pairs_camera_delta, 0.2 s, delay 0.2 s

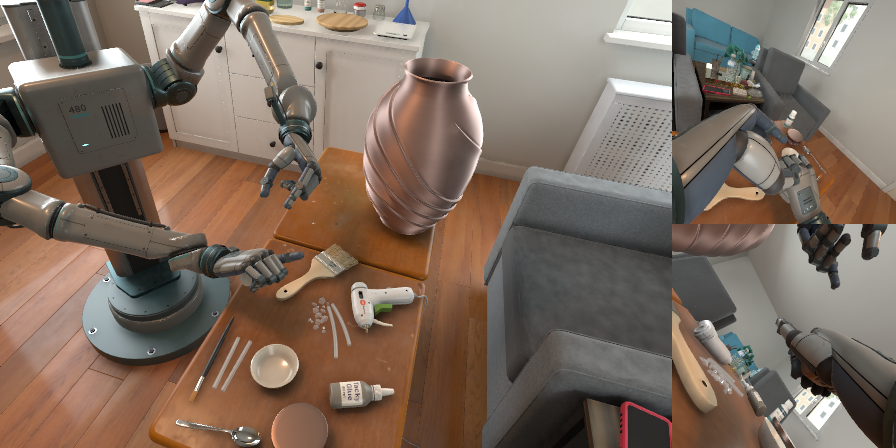R -95 130 733, 66 74 -11, 61 -62 -50, 0, tips 64 96 79, 22 35 71, 5 34 72, -11 34 72, -27 40 73. L -103 -49 714, -52 81 -27, -83 -40 40, 21, tips 15 -20 122, 15 -75 123, 6 -36 87, -8 -32 78, -18 -32 70. Camera 661, 5 -75 -65

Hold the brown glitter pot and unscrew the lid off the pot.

R: position x=+17 y=-1 z=+26 rotation rx=+37.1 ry=+12.7 rz=-14.3 thumb thumb_x=+0 thumb_y=+0 thumb_z=+0 index index_x=+0 index_y=+0 index_z=-6 middle middle_x=+0 middle_y=+0 middle_z=-7 ring ring_x=+0 ring_y=+0 ring_z=-6 little little_x=+0 little_y=-1 little_z=-4 | L: position x=+2 y=-3 z=+3 rotation rx=-0.8 ry=-0.7 rz=+0.2 grip=+1 thumb thumb_x=+0 thumb_y=+0 thumb_z=+0 index index_x=+0 index_y=+0 index_z=+0 middle middle_x=+0 middle_y=-1 middle_z=-1 ring ring_x=+0 ring_y=+0 ring_z=+0 little little_x=+0 little_y=+0 little_z=+0
